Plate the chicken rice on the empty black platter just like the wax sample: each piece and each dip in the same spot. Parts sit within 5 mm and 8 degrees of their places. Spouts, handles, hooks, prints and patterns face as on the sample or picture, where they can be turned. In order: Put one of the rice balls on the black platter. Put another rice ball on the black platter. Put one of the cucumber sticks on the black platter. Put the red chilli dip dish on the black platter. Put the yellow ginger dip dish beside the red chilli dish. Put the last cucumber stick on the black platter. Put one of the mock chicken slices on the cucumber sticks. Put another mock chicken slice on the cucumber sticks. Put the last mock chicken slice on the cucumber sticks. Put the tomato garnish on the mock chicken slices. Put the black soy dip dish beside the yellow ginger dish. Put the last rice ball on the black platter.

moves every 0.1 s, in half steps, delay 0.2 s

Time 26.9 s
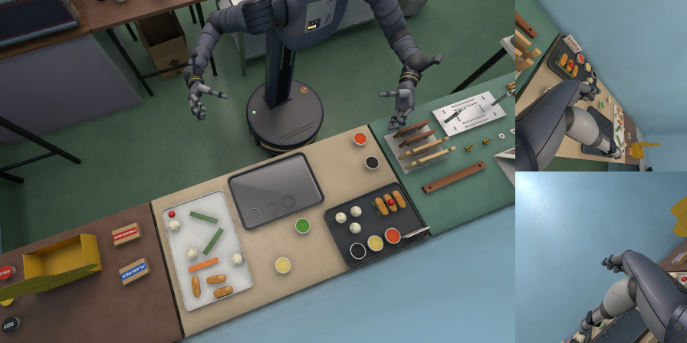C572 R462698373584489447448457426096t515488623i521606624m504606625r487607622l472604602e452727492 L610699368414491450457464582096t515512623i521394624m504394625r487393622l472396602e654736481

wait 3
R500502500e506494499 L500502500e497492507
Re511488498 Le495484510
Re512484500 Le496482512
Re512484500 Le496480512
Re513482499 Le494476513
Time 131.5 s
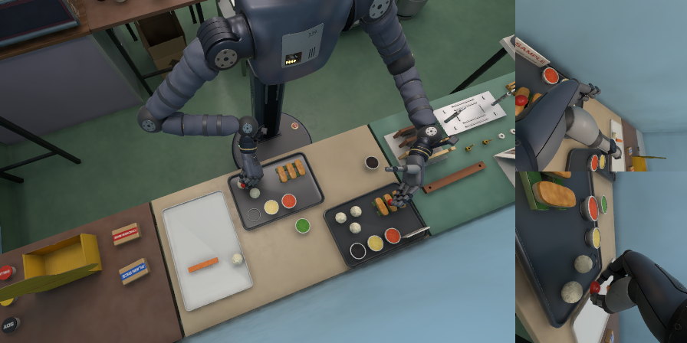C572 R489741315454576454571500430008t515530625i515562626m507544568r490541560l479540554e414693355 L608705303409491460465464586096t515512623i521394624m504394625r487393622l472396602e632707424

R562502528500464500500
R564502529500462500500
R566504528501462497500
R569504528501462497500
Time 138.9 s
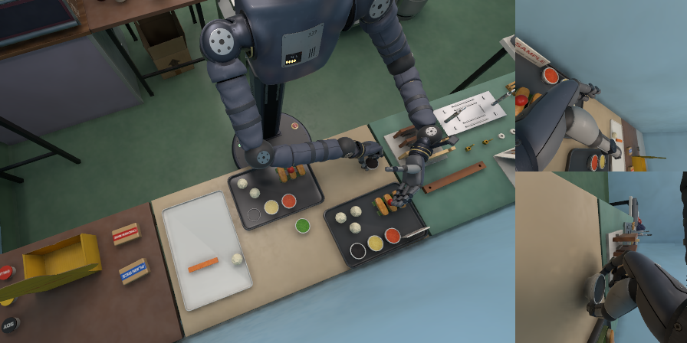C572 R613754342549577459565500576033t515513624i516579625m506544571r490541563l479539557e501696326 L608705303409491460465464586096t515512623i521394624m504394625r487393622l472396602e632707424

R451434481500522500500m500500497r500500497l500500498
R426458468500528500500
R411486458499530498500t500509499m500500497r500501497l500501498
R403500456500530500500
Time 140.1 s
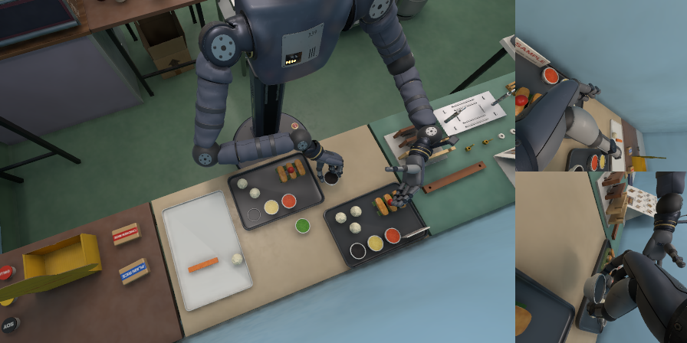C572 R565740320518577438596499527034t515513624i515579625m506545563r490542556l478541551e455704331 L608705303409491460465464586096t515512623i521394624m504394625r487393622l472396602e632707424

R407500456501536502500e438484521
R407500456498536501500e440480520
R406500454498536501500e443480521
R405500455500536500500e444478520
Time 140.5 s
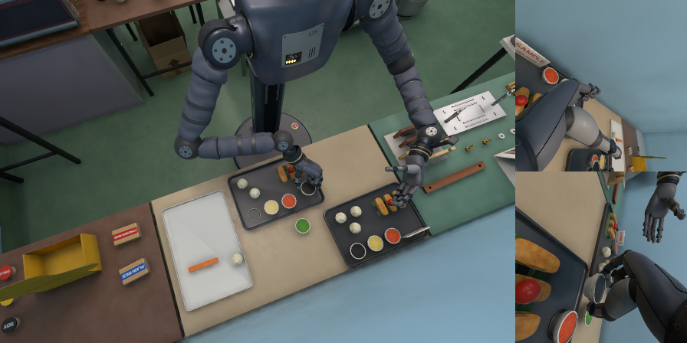C572 R544739310499577436600500499034t515513624i515579625m506545563r490543556l478542551e441702336 L608705303409491460465464586096t515512623i521394624m504394625r487393622l472396602e632707424

R407500456500534500500e447472516
R407500456498534501500
R406500454498532501500
R406502454500530500500
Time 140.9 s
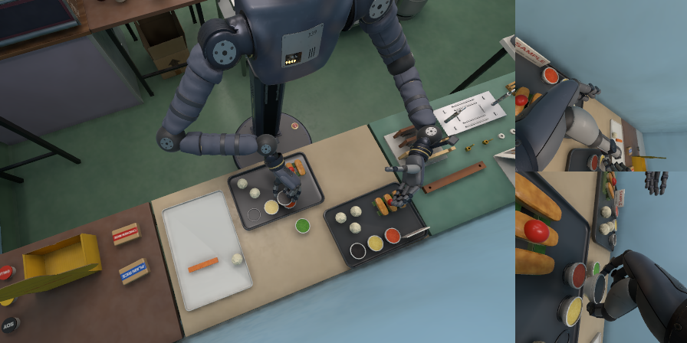C572 R523740301483577439596500472034t515513624i515579625m506545563r490543556l478542551e428697341 L608705303409491460465464586096t515512623i521394624m504394625r487393622l472396602e632707424

R413508457500528500500
R436530469501522502500t499509499
R464548482499516503500
R484544493498512501500
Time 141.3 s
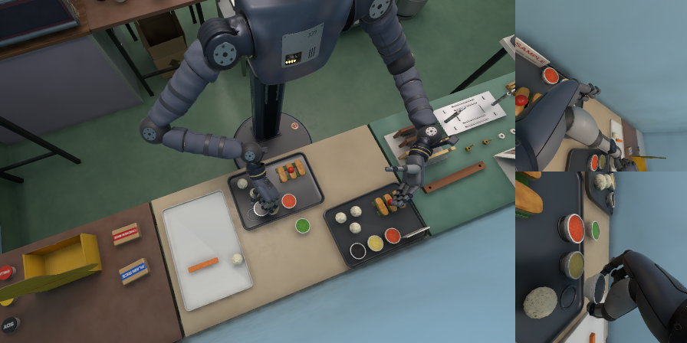C572 R502740291469577444587499451034t515513624i515579625m506545563r490543556l478542551e418689344 L608705303409491460465464586096t515512623i521394624m504394625r487393622l472396602e632707424

R497530499
R500516500500502500500
hold
hold
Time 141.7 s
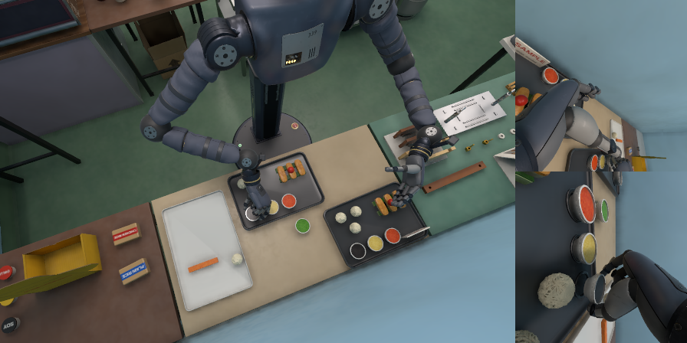C572 R496749288464577447582500443034t514513624i515579625m506545563r490543556l478542551e418692347 L608705303409491460465464586096t515512623i521394624m504394625r487393622l472396602e632707424

hold
R504506502
R505512501
R503512501e505502497
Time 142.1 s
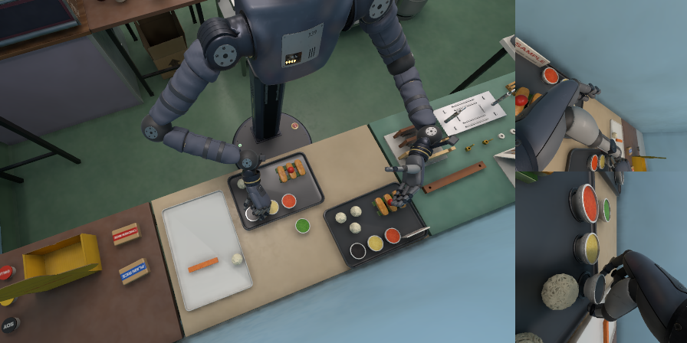C572 R496750288463577447582500443034t514513624i515579625m506545563r490543556l478542551e418692347 L608705303409491460465464586096t515512623i521394624m504394625r487393622l472396602e632707424

R500508500
R500504500
hold
hold
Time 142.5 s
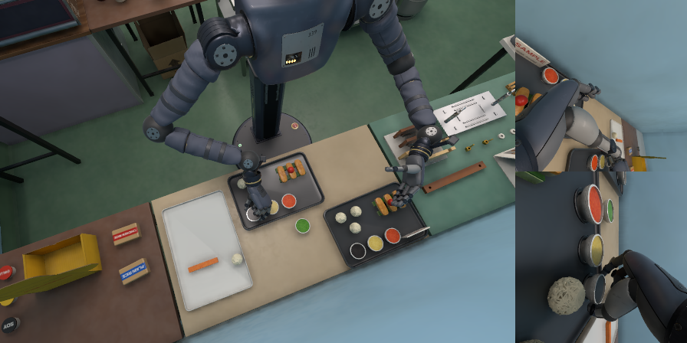C572 R497753289463577447582500443034t514513624i515579625m506545563r490543556l478542551e419693347 L608705303409491460465464586096t515512623i521394624m504394625r487393622l472396602e632707424

hold
Rt500505500i500495500
Rt499500500i500499500
R500498500t500498500i500501500
Rt500497500i500503500
R500492500t500497500i500504500
R498484497t500497500i500504500
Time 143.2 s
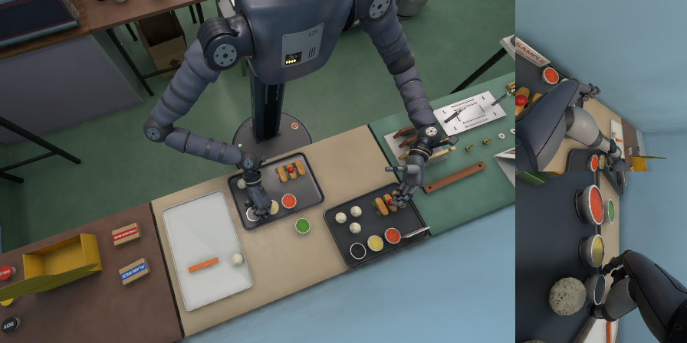C572 R497753289464577447582500443036t514511624i515580625m506545563r490543556l478542551e419693347 L608705303409491460465464586096t515512623i521394624m504394625r487393622l472396602e632707424

R493478485t501498500i500503500m500499505r500500503l501499504
R490474469500502500500i500502500m500498507r500499504l500499503
R485474444500512500500t501500500m500498508r500498507l501498506
R478476422500522500500m500500506r500499504l500499503
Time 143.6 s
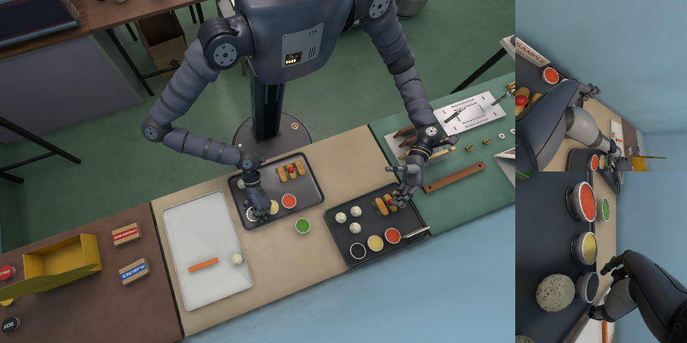C572 R496749286463577447582500443041t514508624i515584625m506544566r490542558l478541553e419692346 L608705303409491460465464586096t515512623i521394624m504394625r487393622l472396602e632707424

R475480412500528500500m500501504r500501503l500500503
R474482411500530500500r500500502l500500502
R474486411500530500500r500500502l501499502
R477490416500528500500m500500501l501499502
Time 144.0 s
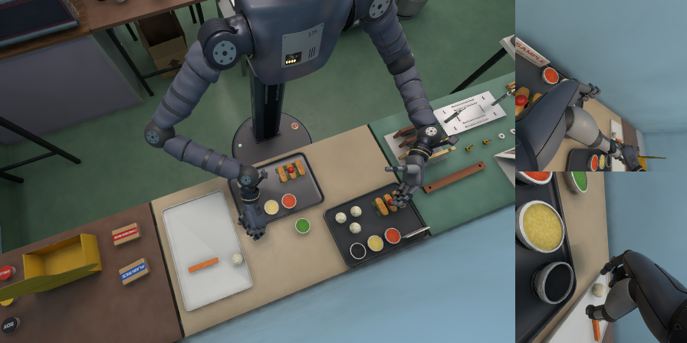C572 R491744270455577454571500430041t515508624i515585625m506543573r490542563l478540557e422691341 L608705303409491459465464586096t515512623i521394624m504394625r487393622l472396602e632707424

R480494428500522500500r500500502e533504470
R482498443498516501500r500499501e528500476
R485504460498510501500r500499501
R491508477499506498500
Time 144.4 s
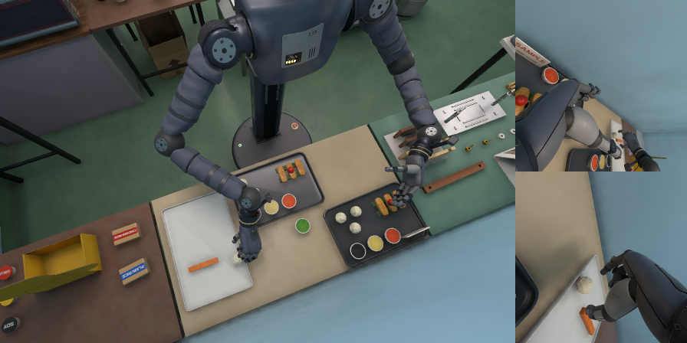C572 R486742253447577464556500417041t515508624i515585625m506544574r490541565l479539559e430693334 L608705303409491459465464586096t515512623i521394624m504394625r487393622l472396602e632707424

R495506491
hold
R500500500
hold
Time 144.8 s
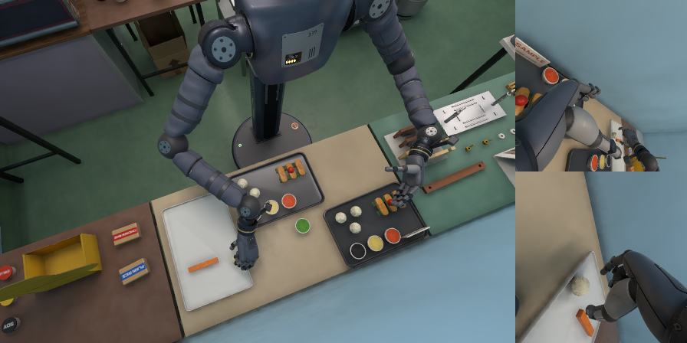C572 R484743248446577466553500415041t515508624i515585625m506544574r490540566l479539559e433693332 L608705303409491460465464586096t515512623i521394624m504394625r487393622l472396602e632707424

R500502500t500504500i500496500
R496518498t500505500i500495500
R492534495t500502500i500499500
R492538495t500506500i500495500m500500498r500500499l500501499
R493534497t500501500i500498500m499500500r500500501l500501500
R497526499t500505500i500493500m500500499r500500499l500500499
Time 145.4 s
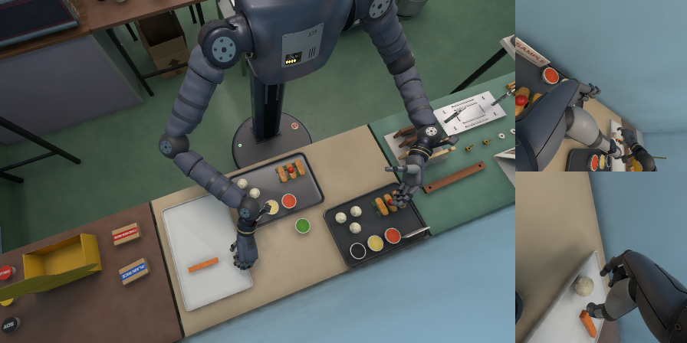C572 R483747248446577466553500415036t515512624i515581625m506544574r490540566l479539559e434694333 L608705303409491460465464586096t515512623i521394624m504394625r487393622l472396602e632707424

R500516500t500499500i500501500m500500501r500500501l501500501
R500508500
hold
hold
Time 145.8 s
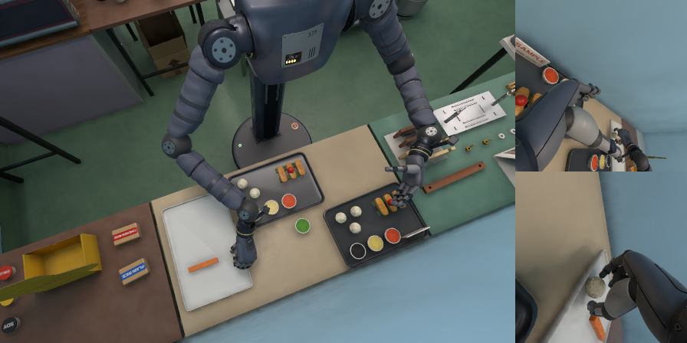C572 R482753247446577466553500415030t515515624i515577626m506544573r490540565l478539559e435696334 L608705303409491460465464586096t515512623i521394624m504394625r487393622l472396602e632707424

hold
Rt500504500i500496500
Rt500505500i500495500
Rt500505500i500495500
Rt500504500i500495500
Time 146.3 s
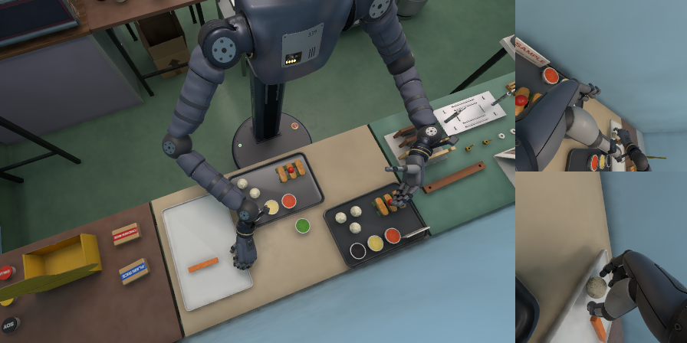C572 R482753247446577466553500415031t515515624i515578626m506544574r490540566l479539560e435696334 L608705303409491460465464586096t515512623i521394624m504394625r487393622l472396602e632707424

Rt500504500i500494500
Rt500504500i500494500
Rt500504500i500494500
Rt500501500i500497500
